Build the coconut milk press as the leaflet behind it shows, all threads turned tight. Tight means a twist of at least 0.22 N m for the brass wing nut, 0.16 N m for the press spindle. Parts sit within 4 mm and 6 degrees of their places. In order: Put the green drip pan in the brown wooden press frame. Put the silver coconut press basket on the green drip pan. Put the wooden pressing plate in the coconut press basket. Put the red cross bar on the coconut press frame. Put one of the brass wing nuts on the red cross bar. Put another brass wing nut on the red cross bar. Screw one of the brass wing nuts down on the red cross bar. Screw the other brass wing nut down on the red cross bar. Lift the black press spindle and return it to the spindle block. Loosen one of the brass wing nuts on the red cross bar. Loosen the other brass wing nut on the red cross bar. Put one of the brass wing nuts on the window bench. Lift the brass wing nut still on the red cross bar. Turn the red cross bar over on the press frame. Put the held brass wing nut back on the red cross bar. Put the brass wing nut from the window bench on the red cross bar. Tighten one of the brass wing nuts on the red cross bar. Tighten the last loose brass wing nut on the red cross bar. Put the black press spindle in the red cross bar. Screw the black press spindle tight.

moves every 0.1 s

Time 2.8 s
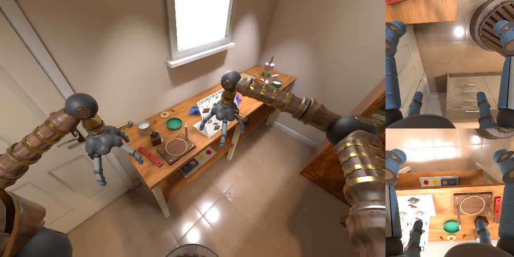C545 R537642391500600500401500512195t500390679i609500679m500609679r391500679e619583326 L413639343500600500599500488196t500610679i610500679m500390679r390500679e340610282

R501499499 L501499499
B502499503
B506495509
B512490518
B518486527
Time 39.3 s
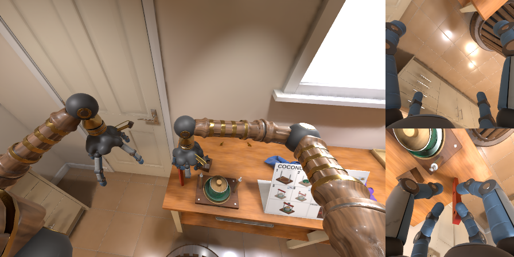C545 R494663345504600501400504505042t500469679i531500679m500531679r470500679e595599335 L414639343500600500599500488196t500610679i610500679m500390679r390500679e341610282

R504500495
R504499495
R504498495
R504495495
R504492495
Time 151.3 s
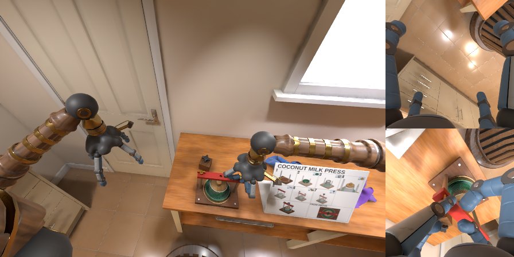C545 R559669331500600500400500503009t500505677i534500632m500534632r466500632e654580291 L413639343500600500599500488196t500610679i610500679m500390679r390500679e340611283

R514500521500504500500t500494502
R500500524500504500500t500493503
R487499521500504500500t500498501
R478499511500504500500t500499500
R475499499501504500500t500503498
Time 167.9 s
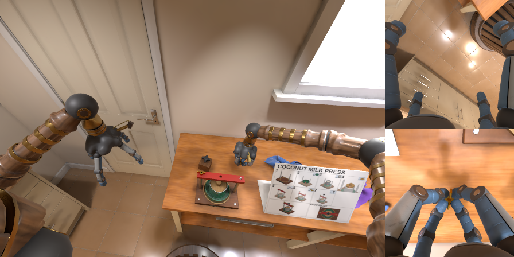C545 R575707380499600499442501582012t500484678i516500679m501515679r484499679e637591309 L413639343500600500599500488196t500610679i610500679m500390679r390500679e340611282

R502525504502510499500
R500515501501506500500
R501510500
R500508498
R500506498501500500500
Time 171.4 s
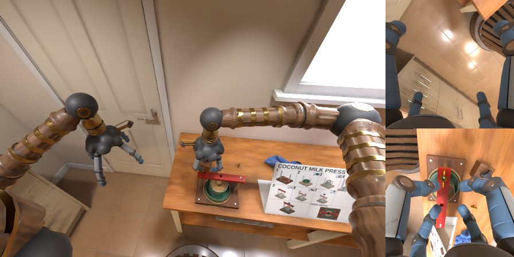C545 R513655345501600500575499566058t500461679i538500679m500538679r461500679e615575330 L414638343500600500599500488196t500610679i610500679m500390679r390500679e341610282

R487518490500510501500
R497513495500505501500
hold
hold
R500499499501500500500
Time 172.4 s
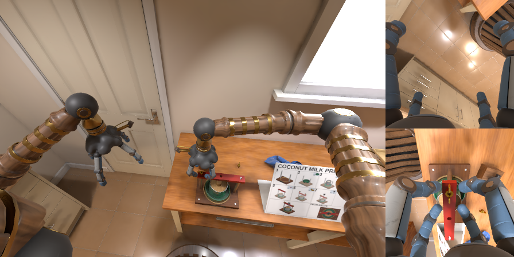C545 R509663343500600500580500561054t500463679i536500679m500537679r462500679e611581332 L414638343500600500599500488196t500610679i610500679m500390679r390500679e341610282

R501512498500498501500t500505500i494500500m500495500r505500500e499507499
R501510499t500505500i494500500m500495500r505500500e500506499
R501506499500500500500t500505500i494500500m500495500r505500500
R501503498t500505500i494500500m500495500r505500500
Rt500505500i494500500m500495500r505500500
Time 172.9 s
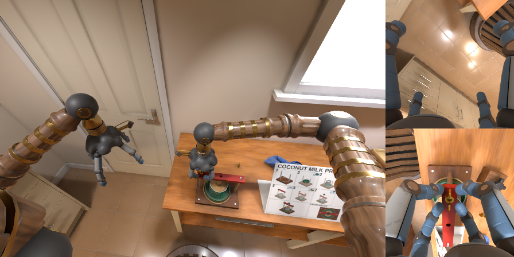C545 R509669343500600500578500563038t500472679i527500679m500529679r470500679e611583332 L414639343500600500599500488196t500610679i610500679m500390679r390500679e341611282

Rt500505500i494500500m500495500r505500500
Rt500505500i494500500m500495500r505500500
Rt500505500i494500500m500495500r505500500
Rt500505500i493500499m500495500r506500500
Rt500506500i493500499m500494500r506500500
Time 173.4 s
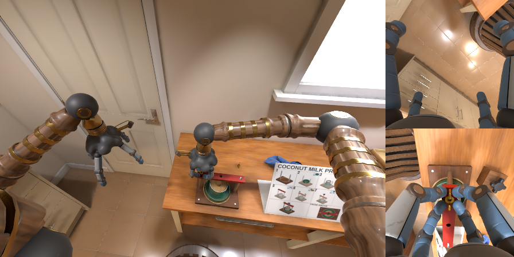C545 R509669343500600500578500563023t500480679i519500680m500522679r477500679e611583331 L414639343500600500599500488196t500610679i610500679m500390679r390500679e341611282

Rt500506500i494500500m500494500r506500500
Rt500506500i499500500m500494500r506500500
Rt500500499m500494499r506500499
Rt500504497i493500496m500495497r505500497
Rt500507495i487499493m500490494r509500494
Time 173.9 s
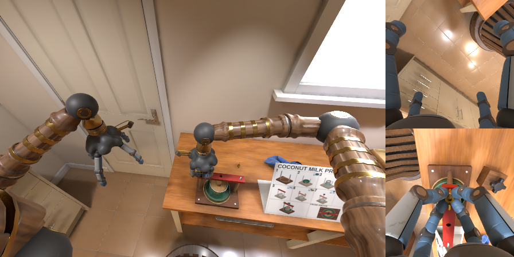C545 R509669343500600500578500563014t500483679i516500680m500517680r483500680e611583332 L414639343500600500599500488196t500610679i610500679m500390679r390500679e341611282

Rt500509495i485500492m500489493r510500493
Rt500509496i486500493
R501499499500498500500
R501499499500489500500i488500494r511500495
R501499499500477500500
R501499499500466500500e497490503
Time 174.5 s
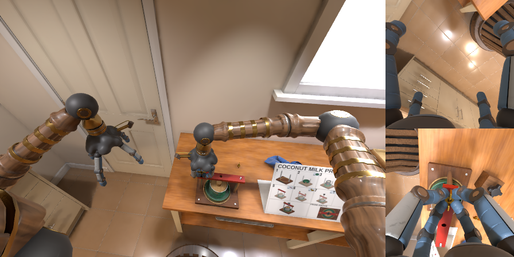C545 R509669343500600500565500576012t500485679i515502679m499517679r482499679e611582332 L414639343500600500599500488196t500610679i610500679m500390679r390500679e341611282

R502499499500459500500t500509495i486497492m501488493r514502493
R502499499500457501500t500510494i484496491m502487492r515503491e498487502
R502499499500456501500t500511494m502486492
R501499499501455500500r515503491e497488503
R501498499501455500500r515503492
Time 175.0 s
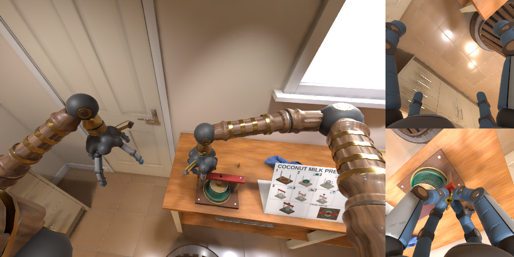C545 R509670343500600500487500599012t500485679i515501679m499516678r483499679e610575333 L414639343500600500599500488196t500610679i610500679m500390679r390500679e341611282

R501498500500456500500e495488503
R501498500500456500500
R501498500500455500500e497490502
R501498500500455500500i483495491m502487493
R501499500501456500500e495489503
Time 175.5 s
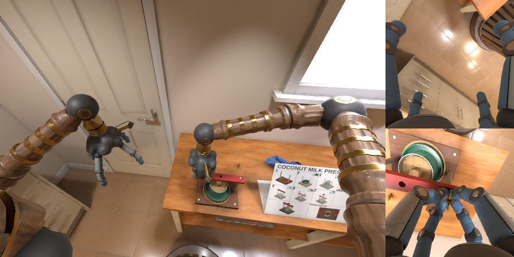C545 R509670343500600499421501562012t500484679i515501679m500516678r483499679e608570334 L414639343500600500599500488196t500610679i610500679m500390679r390500679e341611282

R501500500501458501500
R500499500500466501500i483498490m499487493
R500499500500476500500e496494502
R500499499501487500500
hold
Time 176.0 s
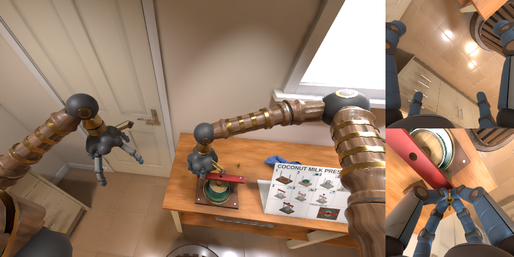C545 R509670343500600500400500502012t500484679i515499680m502516678r483500679e607566335 L413639343500600500599500488196t500610679i610500679m500390679r390500679e340611282

R500499500i483500490m497487493r514500492
hold
hold
R500497500
R500495500
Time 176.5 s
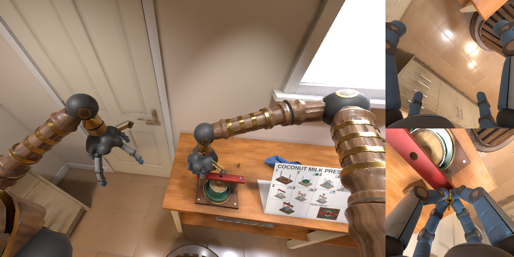C545 R509669343500600500400500501012t500484679i515500679m501516678r483500679e607566335 L413639343500600500599500488196t500610679i610500679m500390679r390500679e341611282

R500494500
R500494500
R500495499t501509495i486498492m498489494r513500493
R501495498t501508496i488498494m498491496r511500495
Rr511500494
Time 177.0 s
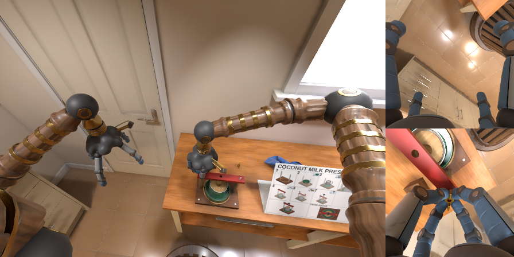C545 R509667343500600500400500502012t500485679i514500679m500516679r482499679e608564334 L414639343500600500599500488196t500610679i610500679m500390679r390500679e341611282

hold
Rm499491495
hold
hold
hold
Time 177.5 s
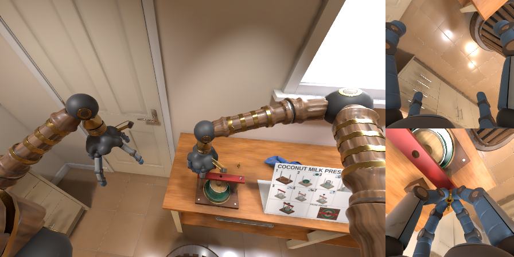C545 R509667343500600500400500502013t500484679i514500680m500517679r482499679e608564334 L414639343500600500599500488196t500610679i610500679m500390679r390500679e341611282

R506493501 L504507502502503500500t500494500i494500500m500506500r506500500
R512486505 L507516507503507500500t500489500i489500500m500511500r511500500
R521478510 L511527511505512500500t500489500i488500500m500512500r512500500
R529473514e524480485 L515536515507515501500t500491500i489500500m500511500r511500500
R538471518e529478480 L517541516509516503500t500494500i489500500m500511500r511500500
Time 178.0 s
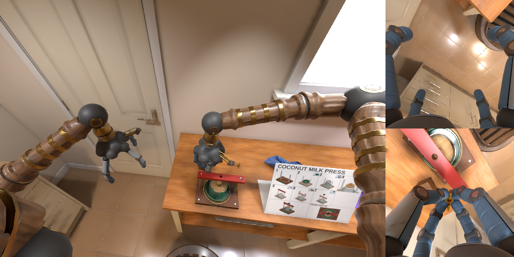C545 R516659346500600500400500502013t500484679i514500680m500517679r482499679e616558329 L417649348501600505597501475177t500599679i598500679m500402679r402500679e343616281

R545471521e533481476 L519544516510517504500t500495500i489500500m500511500r511500500e513526497
R548474523t500509495i486497492m500490494r513501493e533485474 L520543514510517506500t500495500i489500500m500511500r511500500e518531498
R549477523t500510494i485497491m500488493r515501492e530487474 L522541511510516507500t500493500i489500500m500511500r511500500e521533498
R550479524t500511494i484497490m499487493r516501491e527489475 L524538509510516508500t500492500i489500500m500511500r511500500e522532499
R551480524e524491476 L524535506509515510500t500491500i489500500m500511500r511500500e524532500
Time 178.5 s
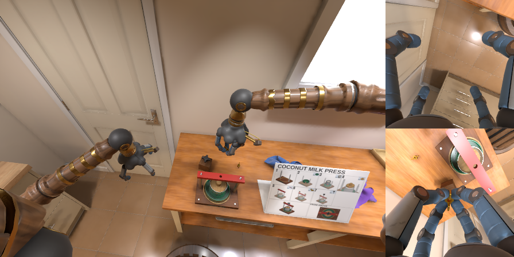C545 R543644360499600500400499502012t500485679i514500679m500516678r482500679e634548314 L428675357494597524581519445148t500587679i580500679m500420679r420500679e352632280

R550480524e521493477 L525530504509514511500t500491500i488500500m500512500r512500500e521527502
R549481523i484497491e517494480 L526526502510514511500t500491500i488500500m500512500r512500500e522524501
R544483520e513495484 L525521500510514511500t500491500i488500500m500512500r512500500e523525498
R536486516e509496488 L523517498510513512500t500491500i488500500m500512500r512500500e523525496
R525490511t500509495i487497492m499489494r514501492 L521513496510512512500t500491500i488500500m500512500r512500500e522523495
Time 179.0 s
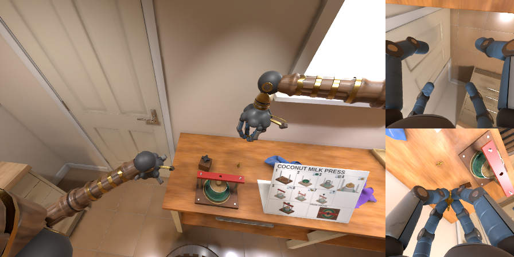C545 R568634372499600500400499502012t500485679i514500679m500516678r482500679e644545302 L441688359483588544557545432117t500573679i563500679m500437679r437500679e364646279

R515493506i488497493m499491495r512501493 L520509494510512512500t500489500i488500500m500512500r512500500e519520493
R506497503t500508496i489497494m499491496r512501494 L519505493510513512500t500488500i488500500m500513500r513500500e516517492
L517503492510513512500t500488500i487500500m500513500r513500500e514514490
L516501491510512511500t500487500i494500500m500506500r506500500e511512488
L515499490510512511500t500487500i494500500m500506500r506500500e508510487
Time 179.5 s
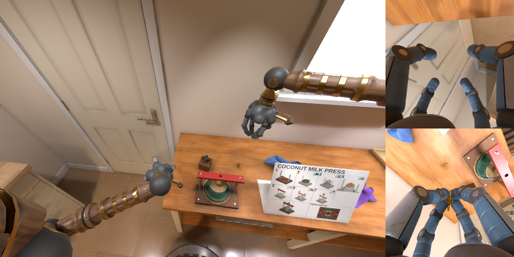C545 R572632375500600500400500502013t500485679i514500679m500517679r482500679e644544301 L451691357477573564527568432082t500556679i546500679m500454679r454500679e371655273

L515497488510513511500t500487500e506508485
L516496487510513511500t500493498i487500496m500514496r513500496e504506484
L516495486510513511500t500498500i498500500m500501500r501500500e503505484
L516494484510513510500t500498500i501500500e501504483
L516494482510513510500e499502482
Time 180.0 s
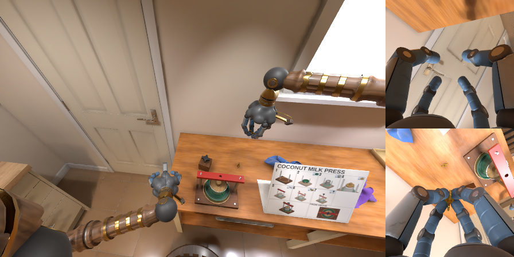C545 R572633375500600500400500502013t500485679i514500679m500517679r482500679e644544301 L460688350482554582495583444065t500545679i540500678m500460678r460500678e373658264

L518493481509514510500e498501481
L520492479509515510500m500499500r499500500e497500486
L522492478510515509500e496499491
L524492477510515509500e497498494
L527491477509515509500e499498500
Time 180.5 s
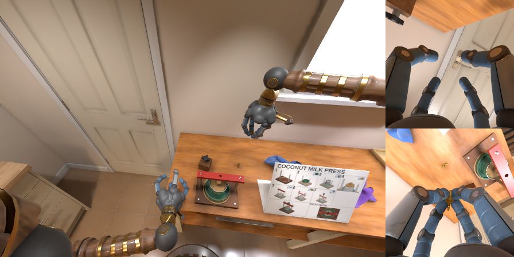C545 R572632375500600500400500502013t500485679i514500679m500517679r482500679e644544301 L473683339498536593466588466066t500543679i543500679m500457679r457500679e371657258

L531490478509514508500e503502496
L534489480510514507500e507505498
L536489482510513507500e511508496
L538490485509512506500e515511493
L540490488509510505500e520513499
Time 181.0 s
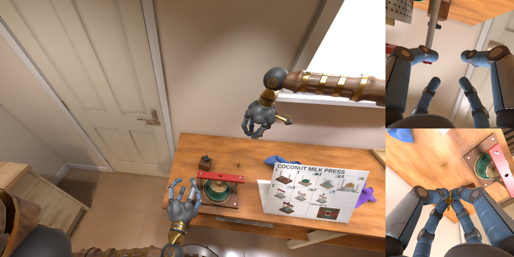C545 R572633375500600500400500502013t500485679i514500679m500517679r482500679e644544301 L493677329518520596448585492066t500543679i543500679m500457679r457500679e376661255

L541490491509508505500
L540493493508507506500e528516494
L539496496507504506500e532517489
L537498498507501505500e537518495
L536501500507499505500e540517499
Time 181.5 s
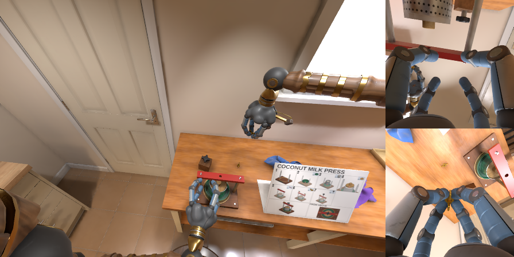C545 R572633375500600500400500502013t500485679i514500679m500517679r482500679e644544301 L516673326526508596439578510066t500543679i543500679m500457679r457500679e394671253

Rr513500493 L534505502506496505500e544516499
L530507502505494506500
L523507502504493505500
L515505501503493503500
L506502500501496502500
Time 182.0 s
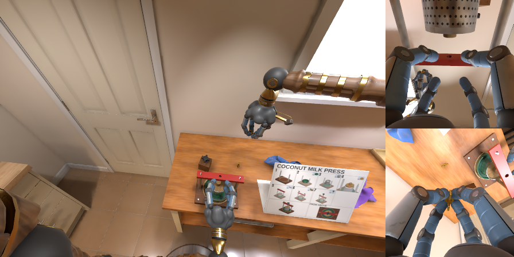C545 R572633375500600500400500502013t500485679i514500679m500517679r482500679e644544301 L530676327514500599430571510066t500543679i543500679m500457679r457500679e416678251

hold
L498500499
hold
hold
hold
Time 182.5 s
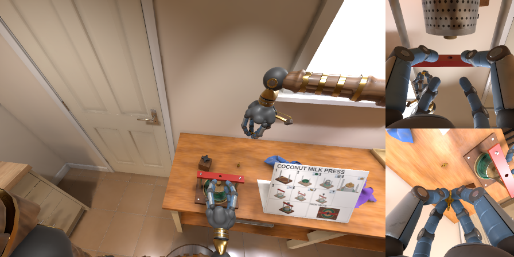C545 R572633375500600500400500502013t500485679i514500679m500517679r482500679e644544301 L531677327513500599430570509066t500543679i543500679m500457679r457500679e418678251

hold
L498499498
hold
hold
Ri490497495m499491495
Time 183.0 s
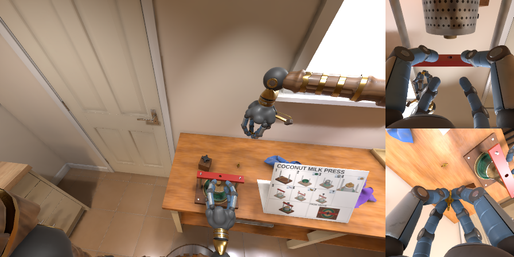C545 R572633375500600500400500502013t500485679i514500679m500517679r482500679e644544301 L531677327513500599430570509066t500543679i543500679m500457679r457500679e417678251

hold
L500499504t500494500i495500500m500506500r506500500
L500499513t500489500i489500500m500511500r511500500
L501499518t500488500i488500500m500512500r512500500
L501499519t500488500i488500500m500513500r513500500
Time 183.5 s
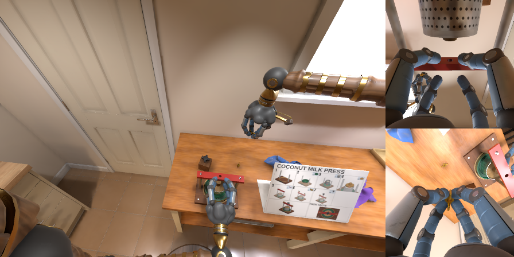C545 R572633375500600500400500502013t500484679i515500679m500517679r482500679e644544301 L531676332513500599430570509048t500533679i535500679m500466679r466500679e419678251

L500499516t500488500i488500500m500513500r513500500
L499499512t500488500i488500500m500513500r513500500
L499499506t500494500i493500500m500507500r507500500
L499498501501500499500t500502499i494500499m500503499r505500499
L499498500t500492495i491499495m501510494r510501494
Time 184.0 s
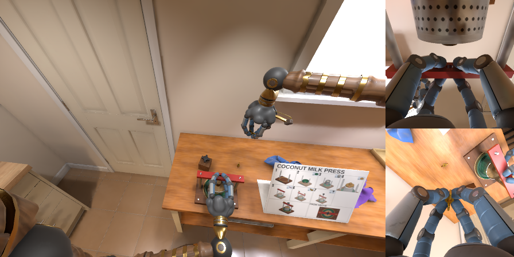C545 R572633375500600500400500502013t500484679i515500679m500517679r482500679e644544301 L532676338513500599430571509026t500523680i523501680m499478680r478499680e420678251

Lt500485492i483499490m501518489r519501489
Lt500478489i475498485m501524485r524501485
Lt500482491i479497488m503520489r521504488
Lt500482490i481494488m506521488r521507487
L500499498i484492490m507521488r521509487
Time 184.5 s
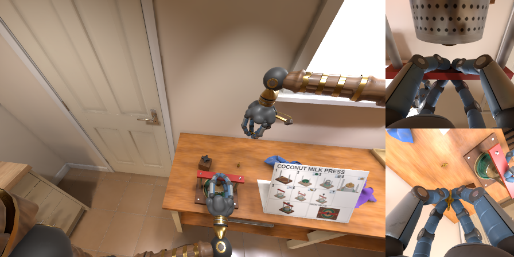C545 R572633375500600500400500502013t500484679i515500679m500517679r482500679e644544301 L532676338513500599430571509017t500520678i516504676m496483677r483495677e420678251

Lm508520488r522510487
Li484491490r522511487
hold
L500498498i484490490m509520488r522512486
L500496498
L500494498t499483490i484488490m510520488r522514486
L500493498
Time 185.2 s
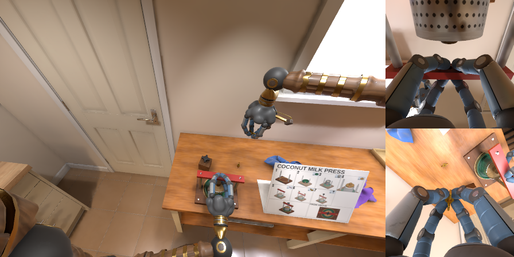C545 R572633375500600500400500502013t500484679i515500679m500517679r482500679e644544301 L532675338513500599430571509017t500520678i516504676m496483677r483496677e420678251

L500493498t499482490i484487490m511520488r522515486
L500493499
L500492499t499482490i484486490r522517486
L500492498
L500493498500501500500t499482489i483484489m511519488
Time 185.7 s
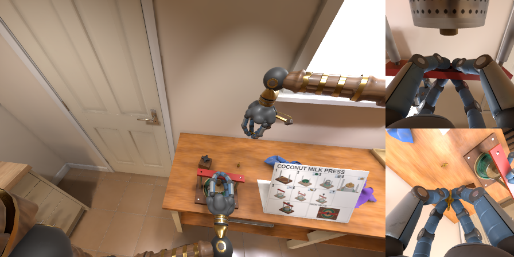C545 R572633375500600500400500502013t500484679i515500679m500517679r482500679e644544301 L532672338513500599430571509017t500520678i517506676m497484677r483496677e420678251

L500493498
L500492498t499482489i483482489r521517486
L500492498
L500492499t499482489
L500493499t499482489i482482488r520517486
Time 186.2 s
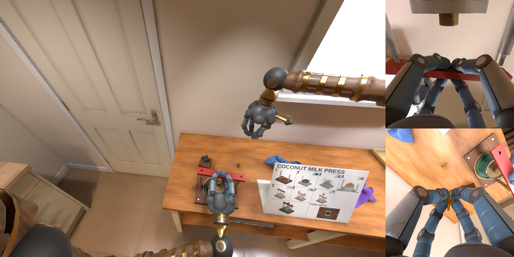C545 R572633375500600500400500502013t500484679i515500679m500517679r482500679e644544301 L532669338513500599430570509017t500520678i518505676m498484677r484496677e420678250

L500494499t499482489m511518488
Lt499481489m511518489
Lt499481489
Lt499481489
Lt499481489m512518489
L500497499t499481489
L500494499t499481489
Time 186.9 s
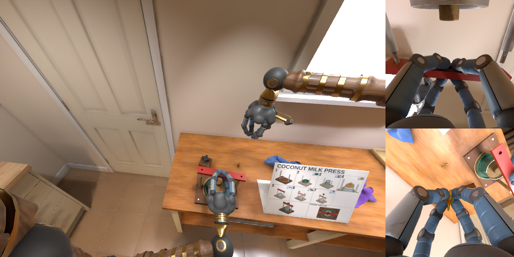C545 R572633375500600500400500502013t500484679i515500679m500517679r482500679e644544301 L532668338513500599430570509017t500520678i518506676m499484677r484496677e420678250

L499492499t499481489
L499491498t499481489
L499492499t499481488m512519488
L498492499t498481488i481482488
L498488499501500501500t498481488m513519488
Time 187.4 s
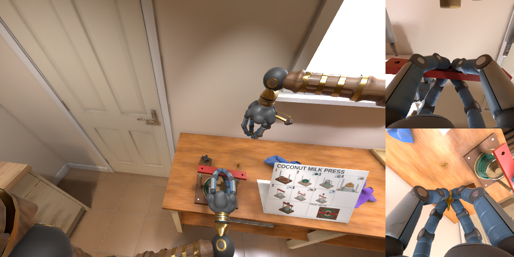C545 R572633375500600500400500502013t500484679i515500679m500517679r482500679e644544301 L532663338513500599430570510017t500519678i518505676m499483677r484495677e421678250

L499481499501500502500t498481488
L499473499501500507500t498481488e507501504
L499465499502500515500t498481488r519518487
L500465499504500523500t498481488
L498473499505499529500t498481488
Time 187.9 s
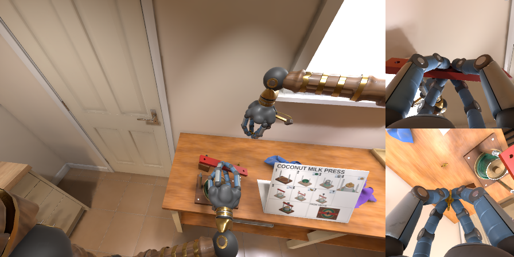C545 R572633375500600500400500502013t500484679i515500679m500517679r482500679e644544301 L532648338513500599413547512017t500519678i518505676m499483677r484495677e424679251

L498483499505499532500t498481488m514519488
L499489499505500533500t498481488
L499493499505500534500t498481488
L499495499505500534500t498481488
L499496499505500534500t498481488
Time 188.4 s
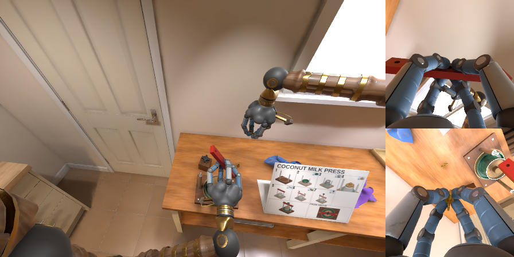C545 R572633375500600500400500502013t500484679i515500679m500517679r482500679e644544301 L532643338514499599402483513017t500519678i518505676m499483677r484495677e426679251

L499497499505499534500t498481488
L499497499506499533500t498481488e501500504
L499498499505499533500t498481488
L499498499505499534500t498481488
L498498499505499534500t498481488
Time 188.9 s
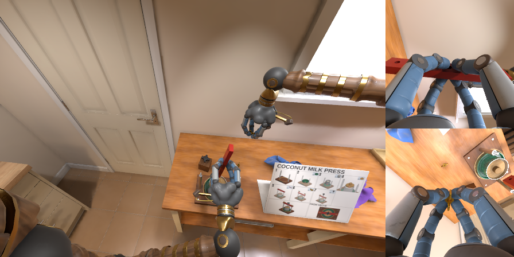C545 R572633375500600500400500502013t500484679i515500679m500517679r482500679e644544301 L532643338513498599434425507017t500519678i518505676m499483677r484495677e426679252

L499498498505500534500t498481488
L499498498505500534500t498481488
L499499499505499533500t498481488
L499499499505499533500t498481488
L499500499505499534500t498481488
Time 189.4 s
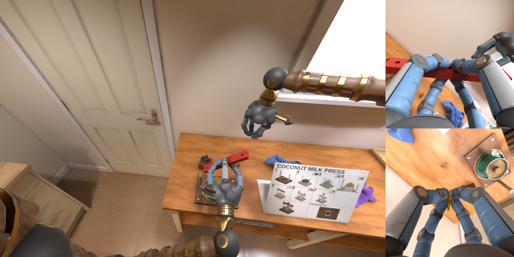C545 R572633375500600500400500502013t500484679i515500679m500517679r482500679e644544301 L532642338514497599493400498017t500519677i518505676m499483677r484495677e426679251

L498502499505499534500t498481488e500500504
Rt500509495i489496494 L498507499505499533500t498481488
L499512499505499533500t498481488m514520487
L499520499504498530500t498481488
L499529499503499524500t498481488
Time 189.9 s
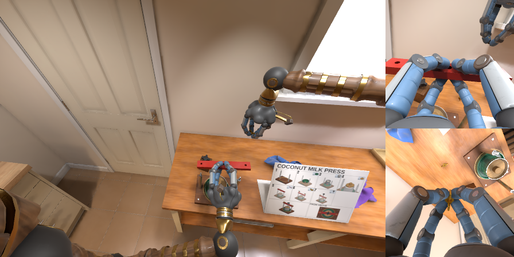C545 R572633375500600500400500502012t500485679i515500679m500517679r482500679e644544301 L532650338513496599552415490017t500519677i518505676m499483677r484495677e424679252

L499530499502500516500t498481488
L498523499501500507500t498481488
L499517499500500502500t498481488
L499513499500500501500t498481488
L498511499t498480488
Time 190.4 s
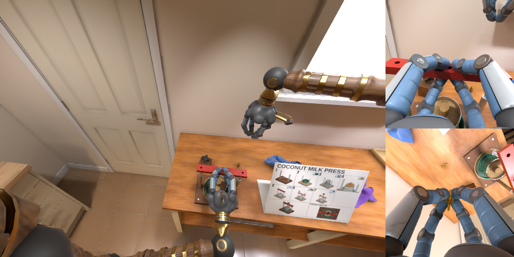C545 R572633375500600500400500502012t500485679i515500679m500517679r482500679e644544301 L532662338514496599562422488017t500519677i518504676m499483677r484495677e421678252

L498510499t498480488
L499507499t498480488
L499502499t498481488
L499499499500500501500t498481488
Lt498480488
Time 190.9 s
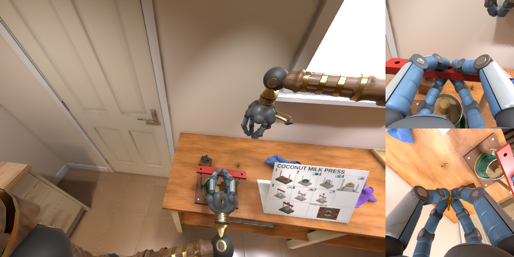C545 R572633375500600500400500502012t500485679i515500679m500517679r482500679e644544301 L532665338514496599562423488017t500519677i518504676m499482677r484495677e420678252

Lt498480488
Ri489497494m498492495 L499501499t498480488m514521487
L499504499500499500500t498480488
L499506499t498480488
L500506499500499500500t498480487
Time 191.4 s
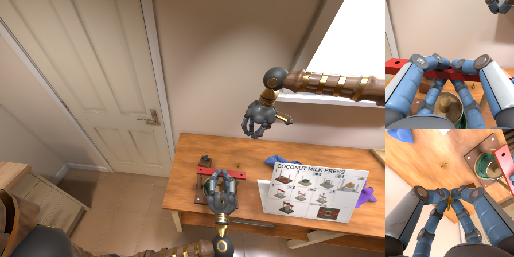C545 R572633375500600500400500502013t500485679i515500679m500517678r482500679e644544301 L532667338513496599563423489017t500519678i518504676m499482677r484495677e421678252

L500505499t498480487
L500503499500499499500t498480487
L499501499t498480487
Lt498480487
Lt498480488
Lt498480488
Lt498480488
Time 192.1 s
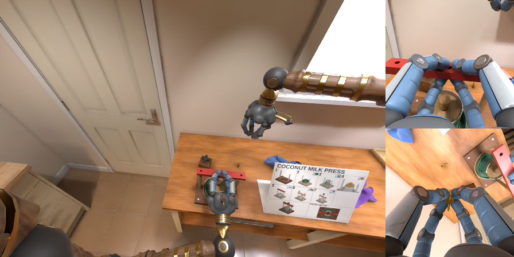C545 R572633375500600500400500502013t500485679i515500679m500517678r482500679e644544301 L533669338512496599562422490017t500518678i518504676m499482677r484495677e422679252

L499500499t498480487
L499502499t498480487
L499503499t498480487
L499504499t498480487e500499504
L499504499t498480487
